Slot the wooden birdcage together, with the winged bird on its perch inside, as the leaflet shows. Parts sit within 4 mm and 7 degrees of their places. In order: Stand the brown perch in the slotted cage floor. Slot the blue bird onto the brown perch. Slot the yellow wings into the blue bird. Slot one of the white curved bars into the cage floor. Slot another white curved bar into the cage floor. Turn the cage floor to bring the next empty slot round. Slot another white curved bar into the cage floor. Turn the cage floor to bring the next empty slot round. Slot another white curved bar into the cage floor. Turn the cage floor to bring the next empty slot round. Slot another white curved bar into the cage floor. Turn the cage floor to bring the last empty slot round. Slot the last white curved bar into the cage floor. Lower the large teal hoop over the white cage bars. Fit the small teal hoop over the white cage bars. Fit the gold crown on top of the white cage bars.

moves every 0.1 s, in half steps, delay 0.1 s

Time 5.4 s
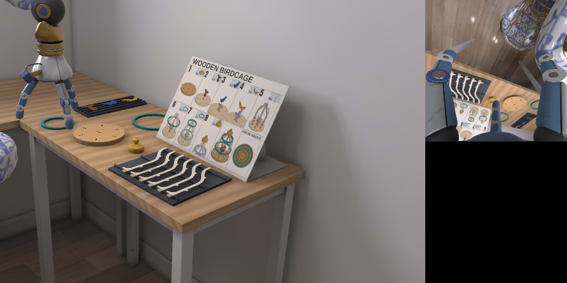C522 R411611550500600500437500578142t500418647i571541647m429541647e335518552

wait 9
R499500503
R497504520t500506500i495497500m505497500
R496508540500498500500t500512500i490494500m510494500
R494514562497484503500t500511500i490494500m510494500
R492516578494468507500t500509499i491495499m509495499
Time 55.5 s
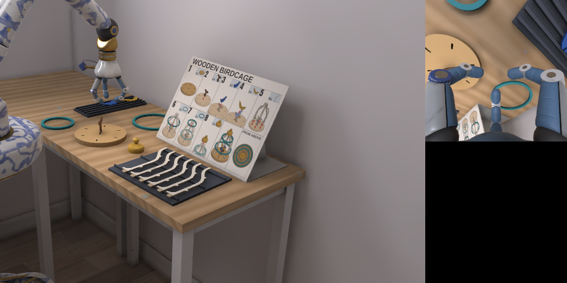C522 R417647689500600499559501581046t500468634i527515633m474515632e378537636

R489512611502462499500
R489516611502466499500t500500499
R493520604502476499500
R493524593502486499500
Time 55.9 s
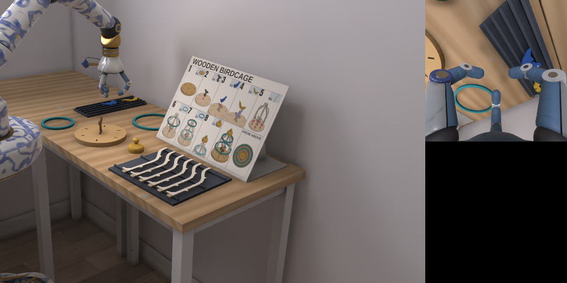C522 R415650712500600499535501594047t500469633i528516633m473516633e381550649

R497526570502494499500
R498524544
R499518524
R500512511
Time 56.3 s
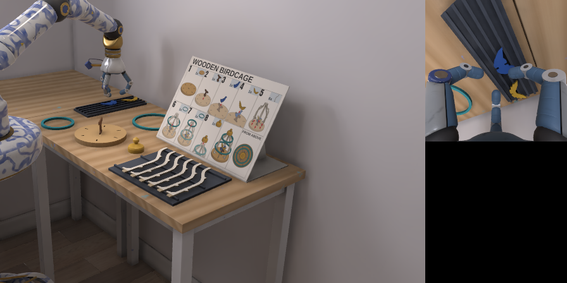C522 R414655728500600499528501596047t500468633i528516633m473516633e382564659

R501506504
hold
hold
hold
hold
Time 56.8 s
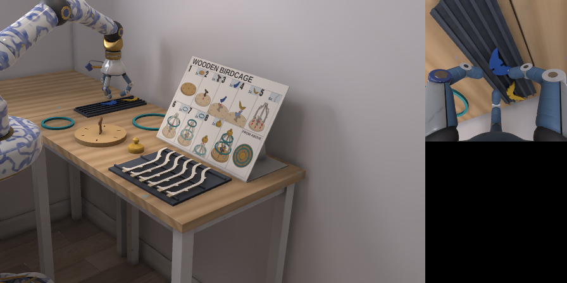C522 R414657729500600500529500596047t500468633i528516633m473516633e382566660

R497512499
R495524498500498500500
R495532498
R496532500
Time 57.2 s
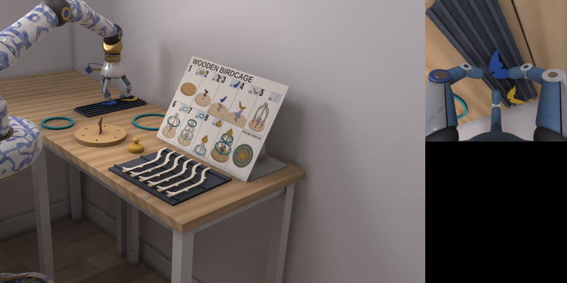C522 R414660729500600500528500596047t500468633i528516633m473516633e382567660

R497526499
R500516500
R500506500
hold
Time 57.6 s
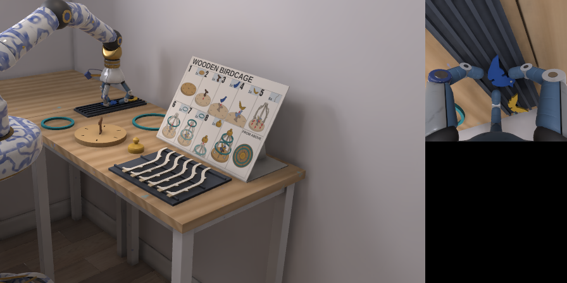C522 R413665729500600500528500596047t500468633i528516633m473516633e382569661

R499500498
hold
hold
Rt500502500i497499500m502499500
Rt500504500i495498500m504497500
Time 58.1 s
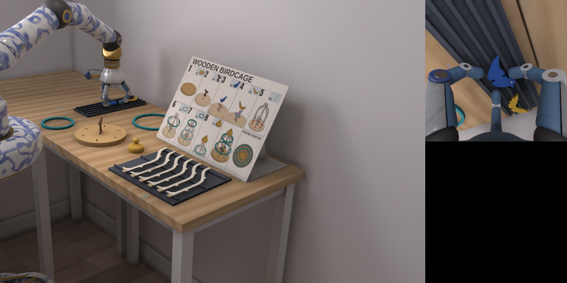C522 R413665729500600500528500596047t500468633i527515633m473516633e382569661

hold
Ri495497500m504498500
Rt500506500i496497500m504498500
Ri496497500m504498500
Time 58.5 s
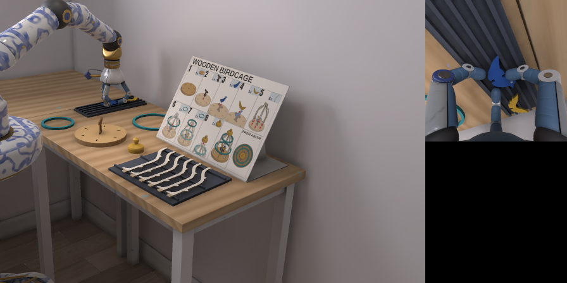C522 R413665729500600500528500596037t500472633i522513633m477513633e382569661

Ri495497500m504498500
Rt500499500i498499500m504498500
Rt500499499m501499499
Rt500502498i496498497m503498498
R500500500t500503498i494497496m504498497
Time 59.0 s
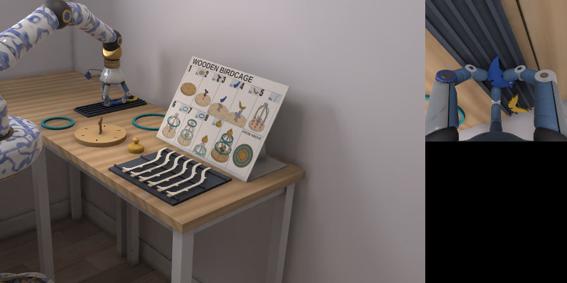C522 R413665729500600500528500596031t500475633i520511634m480511633e382569661

hold
Ri495497497
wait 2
R500494500
R500488500
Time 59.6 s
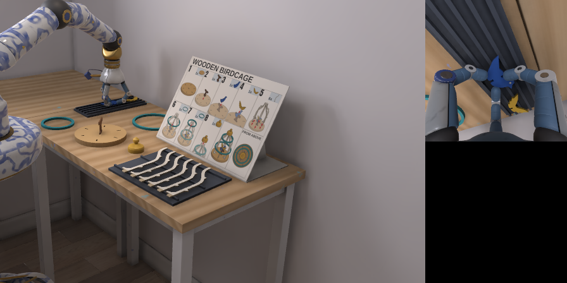C522 R413665729500600500528500596030t500476632i520511633m480511632e382569661

R500480500
R500476500
R500474500
R500476500
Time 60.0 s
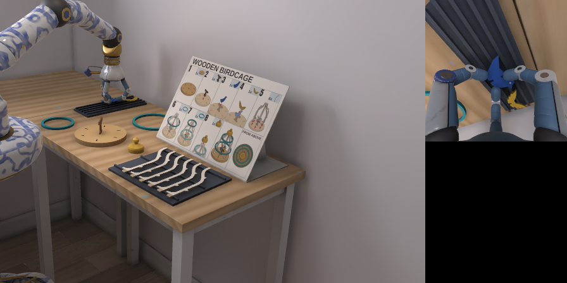C522 R413661729500600500528500596030t500476632i520511633m480511632e382567660

R500484500
hold
hold
R499500498
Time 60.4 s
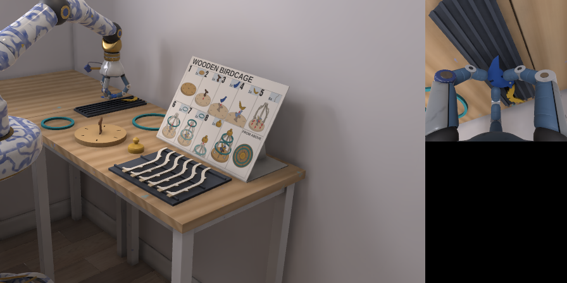C522 R413658729500600500528500596030t500476632i520511633m480511632e382566660

hold
hold
R500490496502500499500t500504498i494497496m505498497
R501480487503500497500t500506497i491495494m508496495
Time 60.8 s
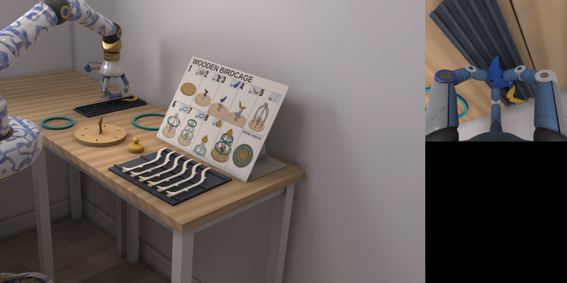C522 R413658729500600500528500596030t500476632i520511633m480511632e382566660

R499468464511498483500i490495494m509496495
R500462444522496468500
R498462434538490460500
R498472439549484460500
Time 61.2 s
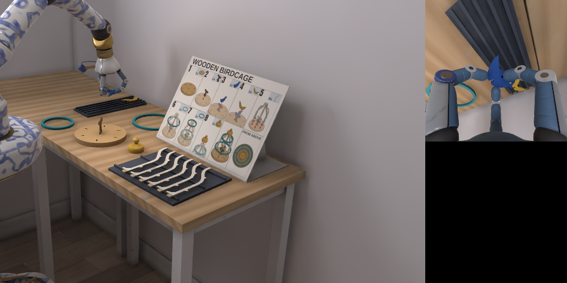C522 R414651721516598512524484596030t500476632i520511633m480511632e376550652

R497480443553478460500
R496486450555476464500
R498488456558484484500
R503486458560492507500
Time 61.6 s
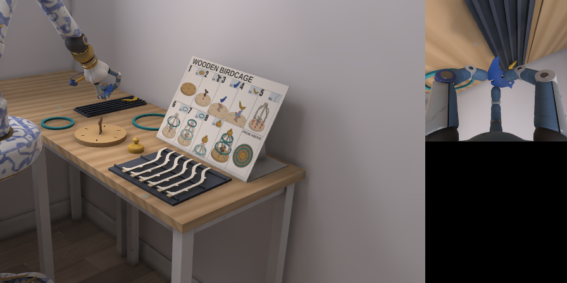C522 R414646711535578552501445583030t500476632i520511633m480511632e362533639

R508484454565496520500
R504484454568496527500
R501486452566496532500
R505486451564496538500
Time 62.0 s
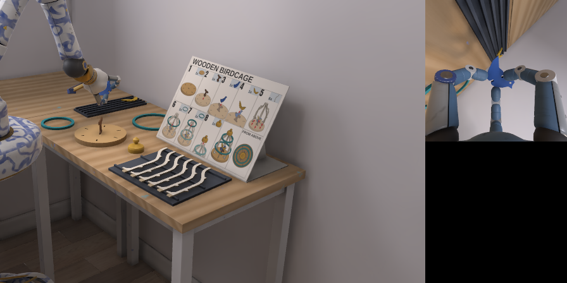C522 R414642702524550583510414550030t500476632i520511633m480511632e374533632

R506484448563494542500
R508482448560494545500
R508482443557490549500
R509480439552486551500
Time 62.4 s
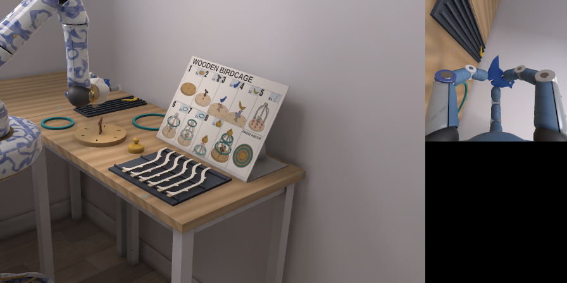C522 R414637691511516598537408511030t500476632i520511633m480511632e396544630

R511480429544480552500
R511484418533476552500e576552424
R515506406513478544500e563536401
R518528397495482538500e544524408
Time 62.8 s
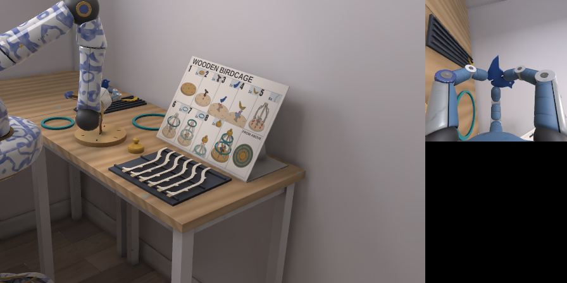C522 R415632676497490599568427495030t500476632i520511633m480511632e413556619

R515542404486498535500
R512546425482512531500
R508546450486512518500
R506544466
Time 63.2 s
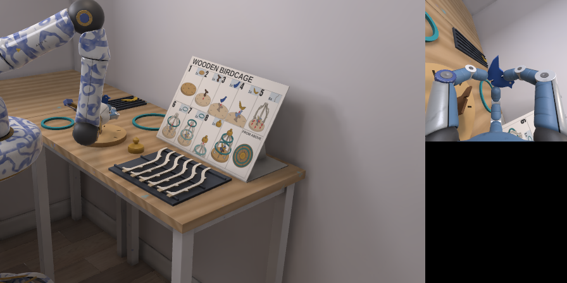C522 R417641657499499600583445500030t500476632i520511633m480511632e420560604

R504532483
R503520492
hold
hold
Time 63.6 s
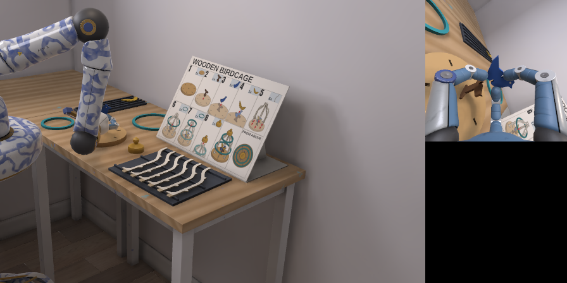C522 R417647654500500600584446500030t500476632i520511633m480511632e423566602

hold
R500500500
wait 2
R498506501501498502500t500509495i487493492m511494494
R496510501
R496510501i486493491m512494493
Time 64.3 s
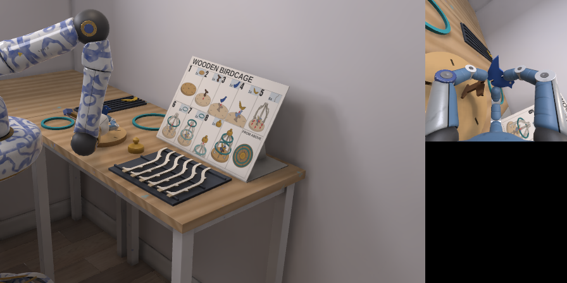C522 R417648654499500600585447501030t500476632i520511633m480511632e423566602

R497508499498500501500
R499508498
R500508500
R500508500
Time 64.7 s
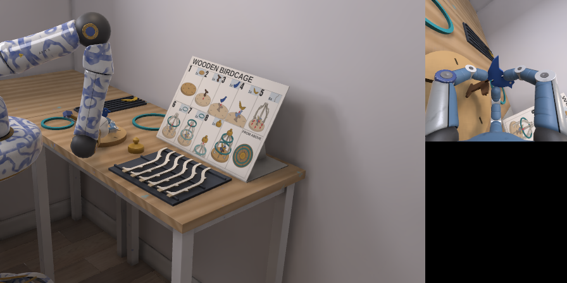C522 R417649654499500600585447501030t500476632i520511633m480511632e424568602

R500508500
hold
hold
hold
R500504500t500511493i483491489m514492491
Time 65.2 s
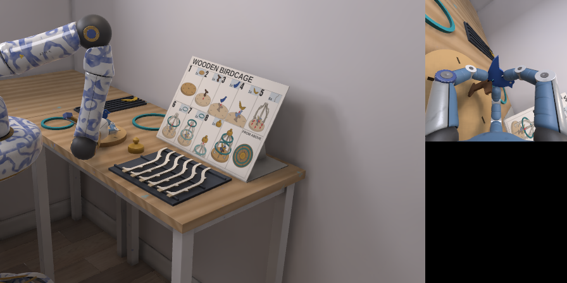C522 R417651654499500600585447501030t500476632i520511633m481511632e425570602

R499506498t500512493i483491488
R499508498i482491488m515491490
R501510497
hold
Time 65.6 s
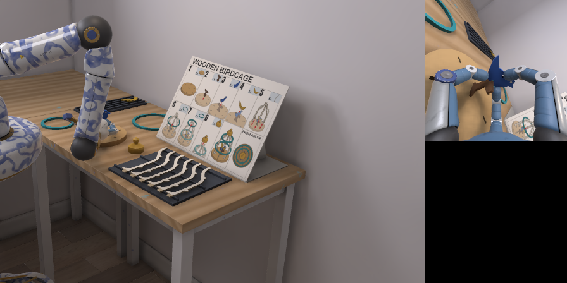C522 R417651654499500600585447501030t500477632i521511634m481511632e425571602

hold
hold
R499504498
R499508498i480490485m514492491
R499510498
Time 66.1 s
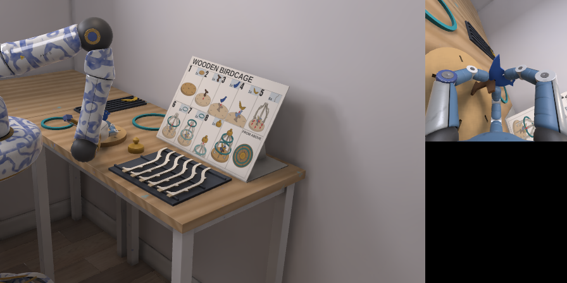C522 R417652653499500600585447501029t500478631i521512635m482511632e425572601

R500510500
Rt500509495
hold
Rt500508496i479488484m512494492
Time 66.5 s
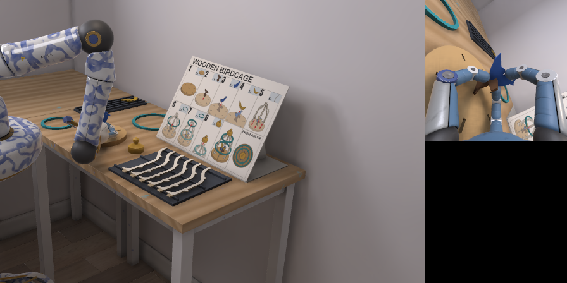C522 R417654653499500600585447501028t500479630i522513635m483510632e426573601

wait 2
R500500500t500506497i484490488m510497494
R500498500t500502499i494496497m504499498
Rt500499500i501500500m499500500
Ri501501500m499501500
R500496500t500498500i502501500m498502500
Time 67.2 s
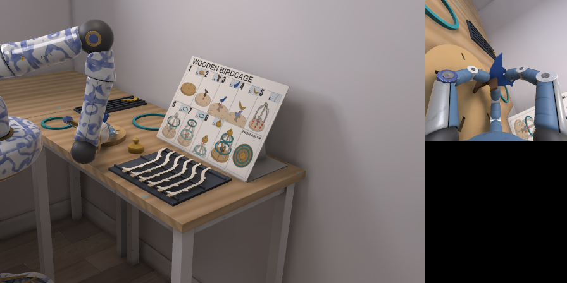C522 R417654653499501600585447501028t500479631i521514635m482509632e426573601

R499494498t500497500i503502500m497502500
R499494492t500493501i505503499m494504500
R500496483t500492501i505502499m492505501
R501494474t500494501i504501498
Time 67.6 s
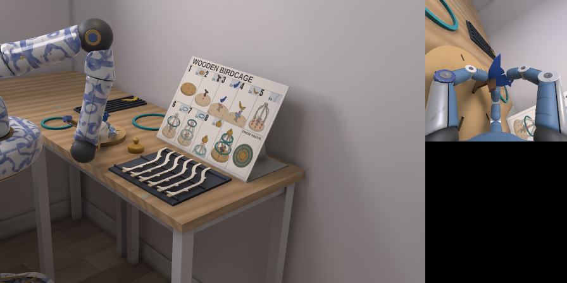C522 R417653653499501600585447501036t500475631i524516635m479511631e426572601

R502490465t500497501i502500499m496503501e500494468
R501486452i500499499e500488449
R501486448e498488449
R501490463
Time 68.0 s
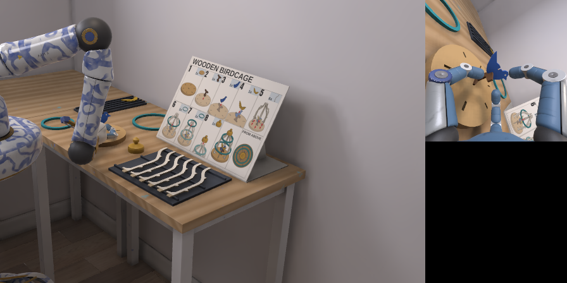C522 R417651645499500600585447501047t500469632i528516633m473515633e426570594

hold
hold
hold
hold
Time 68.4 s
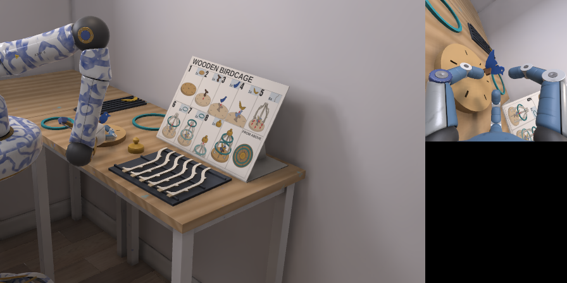C522 R417650641499501600585447501047t500469633i528516633m473515633e425569591

R500496500
R500482500e500486500
R500466500e500468500
R500454500e498456501
R500448500e496450501
